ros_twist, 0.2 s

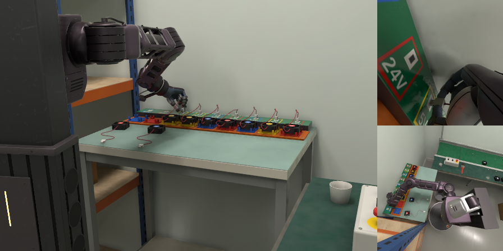R 631 -220 33, -10 -60 -80, 96 -26 7, 3, tips 14 27 90, 16 49 92, 5 37 53, -8 36 47, -18 35 43. Base. Camera -884 -584 379, 94 22 -25, 22 -98 -3

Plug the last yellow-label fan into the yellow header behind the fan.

twist: {linear: {x: -0.004, y: 0.000, z: -0.012}, angular: {x: 0.00, y: 0.00, z: 0.00}}
gripper: {position: 0.000}
thumb: {thumb_x: -0.001, thumb_y: -0.010, thumb_z: 0.006}
index: {index_x: -0.002, index_y: 0.010, index_z: 0.010}
middle: {middle_x: 0.000, middle_y: 0.000, middle_z: 0.000}
ring: {ring_x: 0.000, ring_y: 0.000, ring_z: 0.000}
little: {little_x: 0.000, little_y: 0.000, little_z: 0.000}
cmd_vel: {linear: {x: 0.000, y: 0.000}, angular: {z: 0.00}}
